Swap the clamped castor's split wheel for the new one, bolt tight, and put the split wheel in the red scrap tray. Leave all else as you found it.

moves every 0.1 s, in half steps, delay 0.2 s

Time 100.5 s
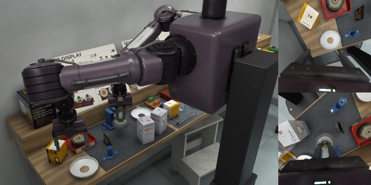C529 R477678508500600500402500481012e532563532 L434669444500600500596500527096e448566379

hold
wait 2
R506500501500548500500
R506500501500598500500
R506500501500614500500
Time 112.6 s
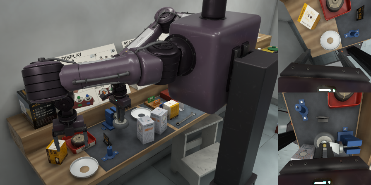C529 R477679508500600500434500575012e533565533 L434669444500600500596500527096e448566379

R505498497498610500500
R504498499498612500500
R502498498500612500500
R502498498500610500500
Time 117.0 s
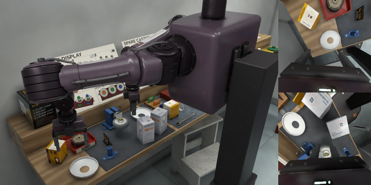C529 R502670515500600500525500403033e558574555 L434669444500600500596500527096e448566379

R615492550500474500500
R616496548500474500500
R615500550500476498500
R613508554500476498500
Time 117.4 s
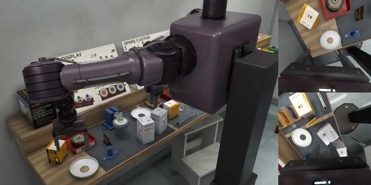C529 R527668526500600500543500410033e583570565 L434669444500600500596500527096e448566379

R613514554500476500500
R611524553500476500500e629498481
R606534555500476500500e619500470
R593550552500478500500e591506467
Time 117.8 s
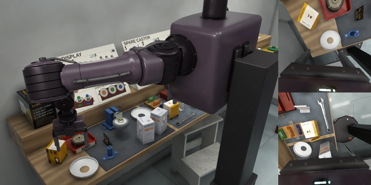C529 R549671536500600500557500418033e613570563 L434669444500600500596500527096e448566379

R575568547502482500500e563514474
R553570535502488500500e529522483
R529560521500494498500
R510536510500496500500
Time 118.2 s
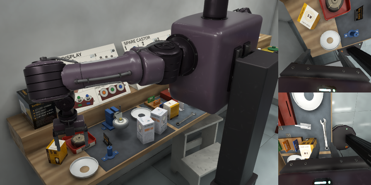C529 R569685547500600500569500428033e629572557 L434669444500600500596500527096e448566379

R502514502
hold
hold
hold
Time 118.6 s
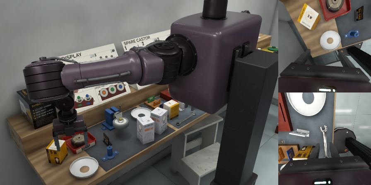C529 R570690549500600500571500429033e628574558 L434669444500600500596500527096e448566379

hold
hold
hold
hold
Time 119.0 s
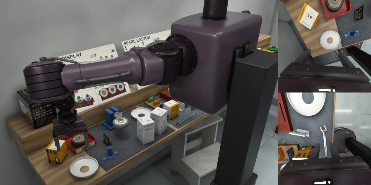C529 R570690549500600500571500429033e628574558 L434669444500600500596500527096e448566379

R501498496
R499498496
hold
hold
R502504498
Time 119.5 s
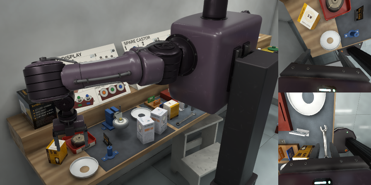C529 R569690548500600500571500429033e627574558 L434669444500600500596500527096e448566379

R499524496
R495544491
R495552493502502500500
R497550495
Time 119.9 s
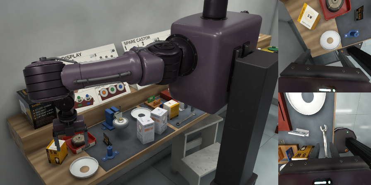C529 R569695547500600500571500429033e624576559 L434669444500600500596500527096e448566379

R499536496
R502522498
R502510498
hold
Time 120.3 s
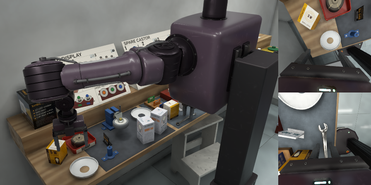C529 R568703547500600500570500428033e619580560 L434669444500600500596500527096e448566379

hold
R500498500500500500467
hold
hold
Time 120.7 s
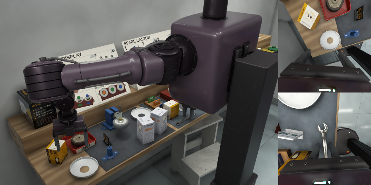C529 R568704547500600500570500429033e619580560 L434669444500600500596500527096e448566379

R502500498
hold
hold
hold
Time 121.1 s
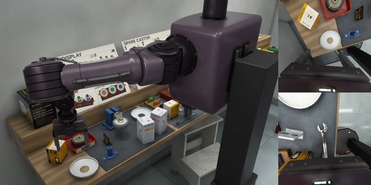C529 R568704547500600501570500429013e619580560 L434669444500600500596500527096e448566379

hold
R502488498
R503472496
R497444483500496500500
R492422466500490500500
R474414449500482500500
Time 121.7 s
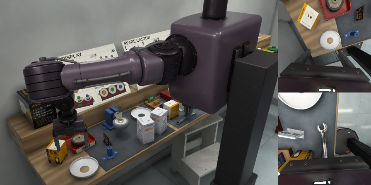C529 R568698545500600500571500429013e622578560 L434669444500600500596500527096e448566379

R457418434500476500500
R441428427500470500500
R430440425498468500500
R424450424498466498500e372500523
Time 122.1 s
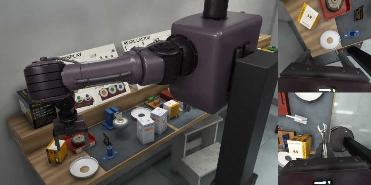C529 R561682534500600501580501440013e617575562 L434669444500600500596500527096e448566379

R420458423500464498500e356498514
R416466423500462500500e354494499
R414472422500462502500e356484486
R411478426500462502500e357478468
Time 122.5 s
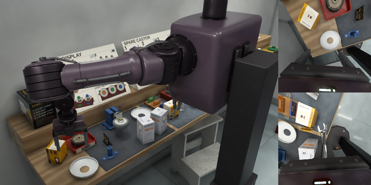C529 R540671516501600500594499467013e588575565 L434669444500600500596500527096e448566379

R411482428500462500500e362466454
R409488430498462500500e378470445
R406496433498460502500e397484440
R403504437500462502500e408498434 Le497502504
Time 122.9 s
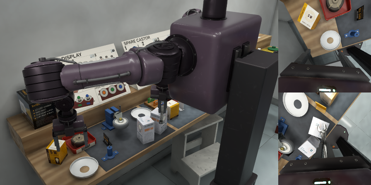C529 R520667501501600500600499496013e558569556 L434669444500600500596500527096e448566379

R402512445500462502500e415506427
R404524457500466502500
R412538471500470502500
R435540491500480502500e465532454
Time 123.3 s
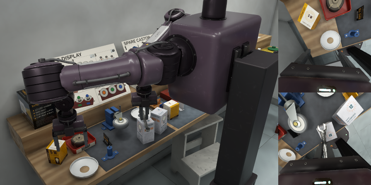C529 R500669490501600500598499521013e539569540 L434669444500600500596500527096e448566379

R462534506500490502500e484530475
R488520510
R501504506
hold
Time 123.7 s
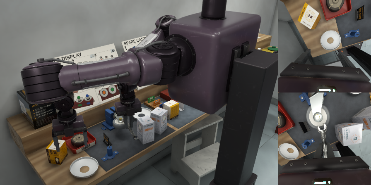C529 R487678488501600500594500534013e534574534 L434669444500600500596500527096e448566379

hold
hold
hold
hold
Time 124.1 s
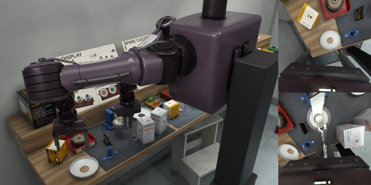C529 R487678488500600500594500534013e534574534 L434669444500600500596500527096e448566379

hold
hold
hold
R506498501
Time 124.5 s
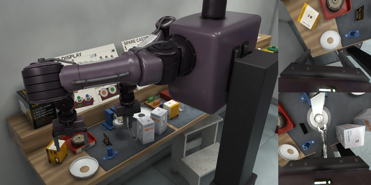C529 R487678488500600500594500534013e534574534 L434669444500600500596500527096e448566379

hold
hold
hold
R499504508500498500500
R493508515
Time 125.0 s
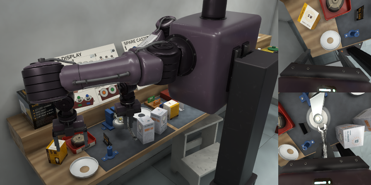C529 R487678488500600500594500534013e535574534 L434669444500600500596500527096e448566379

R491506517500498500500
R491502517
R491500515
R493498517
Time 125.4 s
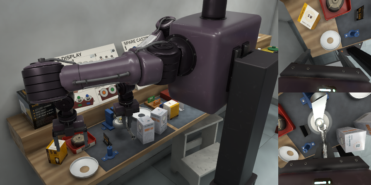C529 R485679491500600500594500535013e535575534 L434669444500600500596500527096e448566379

R498498510
hold
hold
R504498501502502500500
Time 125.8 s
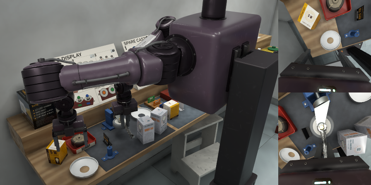C529 R483679493500600500594500535013e535575535 L434669444500600500596500527096e448566379

R502498500502508500500
R498498500500516500500
R496498499500520500500
R496498499500520500500
R494498499500520500500
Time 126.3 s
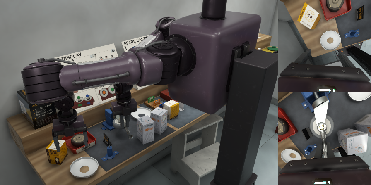C529 R482679493500600500596500527013e534576534 L434669444500600500596500527096e448566379

R494498499500522500500
R494498499500522500500
R494498499500522500500
R492498501500522500500
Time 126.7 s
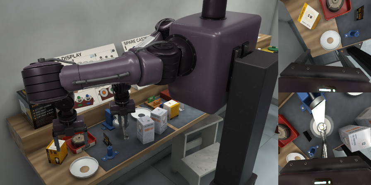C529 R480679493500600500599500514013e534577533 L434669444500600500596500527096e448566379

R492498501500522500500
R492498501502522500500
R491498503502522500500
R491498503500524502500
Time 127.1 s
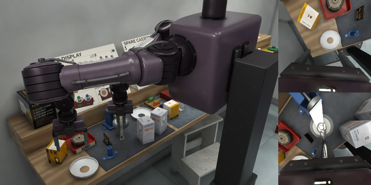C529 R479679492500600500600500502013e533579531 L434669444500600500596500527096e448566379

R491498503500524502500
R491498503500524502500
R491498505500522500500
R491498505502522500500
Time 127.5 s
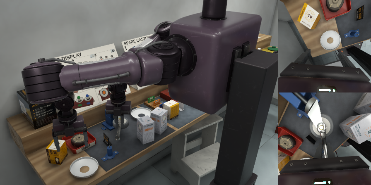C529 R477679492500600500599500488013e533580530 L434669444500600500596500527096e448566379

R487498506502526502500
R483498505501526504500
R481498507501526504500
R476498508501528504500
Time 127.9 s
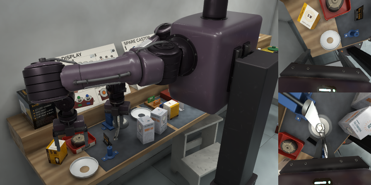C529 R476679492502600500597498475016e532581528 L435669444500600500596500527096e448566379

R500500500500496500500
hold
hold
hold
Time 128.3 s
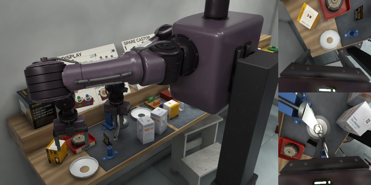C529 R476679492503600500597497475016e531581528 L434669444500600500596500527096e448566380

hold
hold
R500498500499492506500
R504498501499476508500
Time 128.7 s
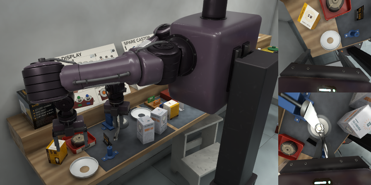C529 R476680492503600500597497476015e532581528 L434669444500600500596500527096e448566379

R506498501499474506500
R508498501499482504500
hold
R502496502500502502500
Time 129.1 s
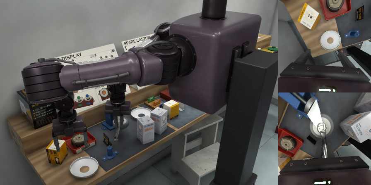C529 R477680492500600499600500492013e533580531 L434669444500600500596500527096e448566379

R500498502
hold
hold
R503496492
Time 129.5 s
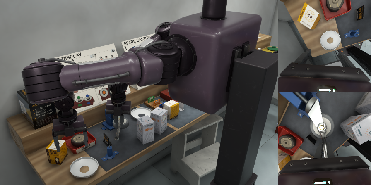C529 R477679492499600499600501492013e533580531 L434669444500600500596500527096e448566379

R503496482
R504496474
R507492471
R521478469500500500500
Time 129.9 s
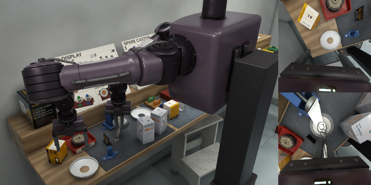C529 R477679491499600499600501492013e533580530 L434669444500600500596500527096e448566379

R541466475500504500500
R573458490500510500500e520474538
R600458507500516500500e535462557
R613468527500520500500e550470565
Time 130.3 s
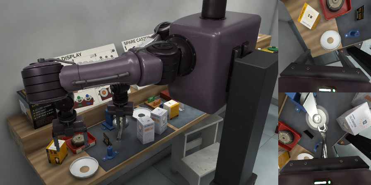C529 R485673485499600500599501488013e535577534 L434669443500600500596500527096e448566379

R615478540498522498500e556464564
R613490550498522498500e565468562
R610496555500522498500e576480564
R608502559500522498500e589494562
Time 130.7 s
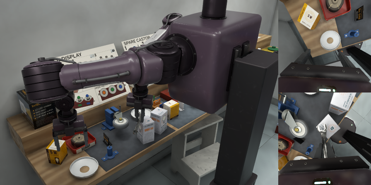C529 R506668491498600500597502474013e548570549 L434669444500600500596500527096e448566379

R605506565500522498500e600496558
R602512568500522498500e611500551
R600518570500522498500e626512544
R597522571500522500500
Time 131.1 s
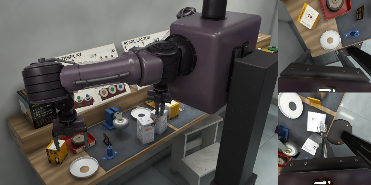C529 R529669504499600500591501458013e570569561 L434669444500600500596500527096e448566379

R593528573500522500500
R589534574500522498500
R583542575500520498500e642516488
R574552578500520500500
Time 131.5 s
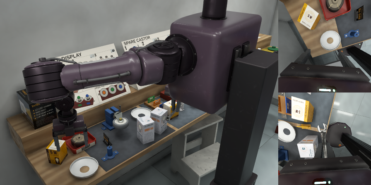C529 R552676522500600500581500442013e602571565 L434669444500600500596500527096e448566379

R566562578502518500500
R548574575502514500500
R531582566502512500500e518530489
R514570549
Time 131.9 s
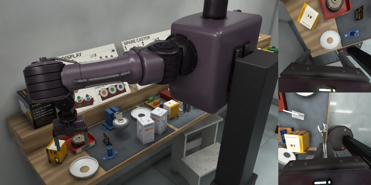C529 R566687537500600500574500433013e622575560 L434669444500600500596500527096e448566379

R503552531500504500500
R497534516
R500520502
R503508496
